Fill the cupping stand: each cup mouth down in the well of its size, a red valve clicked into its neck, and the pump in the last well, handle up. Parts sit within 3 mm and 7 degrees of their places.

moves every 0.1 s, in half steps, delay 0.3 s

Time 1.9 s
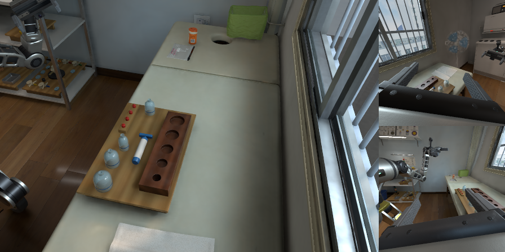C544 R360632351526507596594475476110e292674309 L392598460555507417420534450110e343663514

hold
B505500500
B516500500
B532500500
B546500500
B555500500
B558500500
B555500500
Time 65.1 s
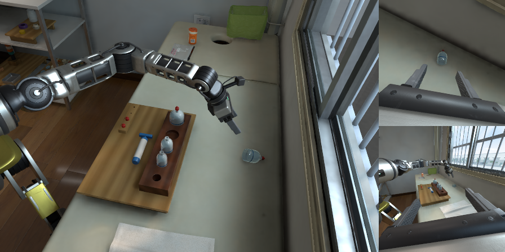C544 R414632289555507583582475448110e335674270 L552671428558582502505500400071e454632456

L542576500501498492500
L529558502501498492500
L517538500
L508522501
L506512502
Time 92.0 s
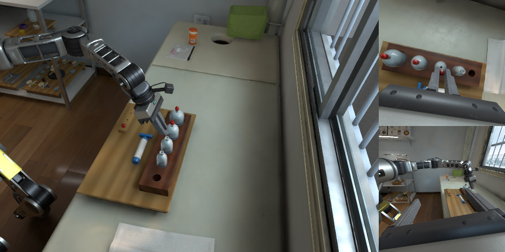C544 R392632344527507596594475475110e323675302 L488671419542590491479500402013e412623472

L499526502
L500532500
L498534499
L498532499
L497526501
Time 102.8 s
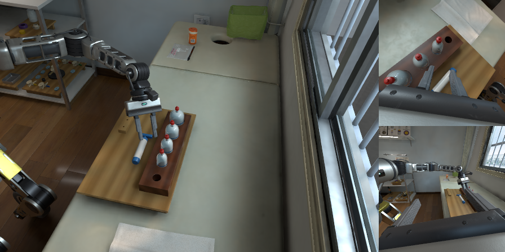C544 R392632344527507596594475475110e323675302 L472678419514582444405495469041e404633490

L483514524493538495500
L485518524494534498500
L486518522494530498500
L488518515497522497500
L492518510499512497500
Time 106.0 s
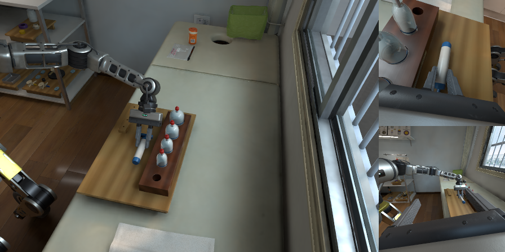C544 R392632344527507596594475475110e323675302 L465697425489577437402500517024e405641486

L503456497514520478500
L504462495515522476500
L505468491518524474500
L506470489518524474500
L507474488518524474500
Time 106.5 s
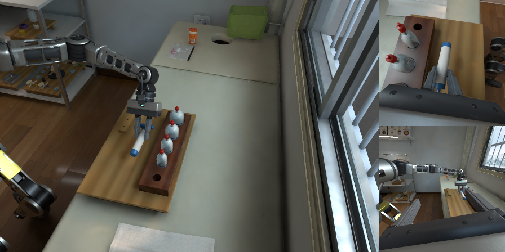C544 R392632344527507596594475475110e323675302 L466684425494584446406513530024e405635487

L509476486516522474500
L511478483516522474500
L511478483516522474500
L509480480518524474500
L509484480518524474500
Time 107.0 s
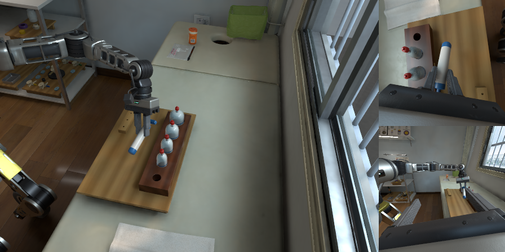C544 R392632344527507596594475475110e323675302 L468677421505592460419527552024e407630485

L512486479518524473500
L512486479517522472500
L511486476516522474500
L513488477516522474500
L513490475518524474500
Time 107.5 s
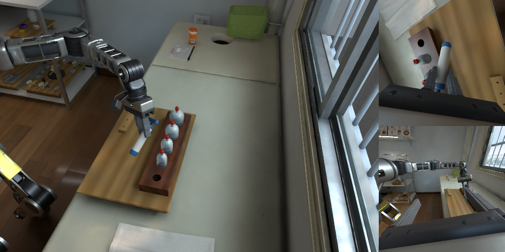C544 R392632344527507596594475475110e323675302 L471673416521594473441534573024e409627482

L511490474518524474500
L513490475516522474500
L511492474516522474500
L512492472518522473500
L513492471518524473500
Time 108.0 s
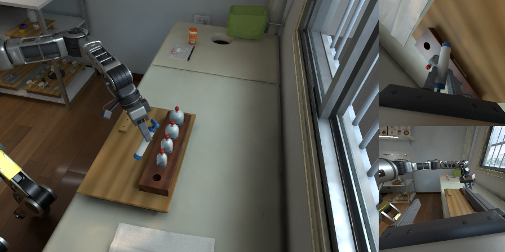C544 R392632344527507596594475475110e323675302 L475670409538590481467533588024e410625477

L513492471516524474500e506492483
L512492472516524474500e506490483
L513492469516522474500
L514494467516522474500
L514494467518522474500
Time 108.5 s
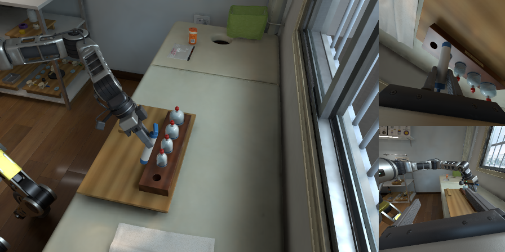C544 R392631344527507596594475475110e323674302 L478668402556582484494523597024e412623473

L513492464518524474500
L513494464515522476500
L512498466513520477500
L510506472510512484500
L506512477505506491500
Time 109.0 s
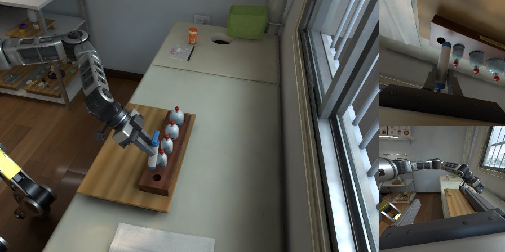C544 R392632344527507596594475475110e322674302 L482666392570569483518506598024e413623467

L503512486
L502508494
L503504499
L500502500
hold
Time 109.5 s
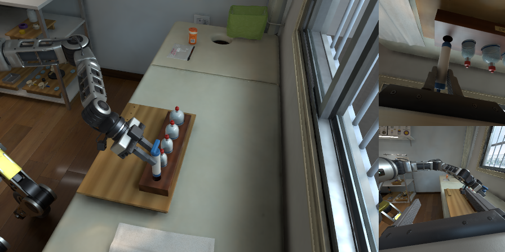C544 R392632344527507596594475475110e323674302 L483669387574564482524500597024e414625463

hold
L499508502
L499518502
L500526500
L500528500
L500530500
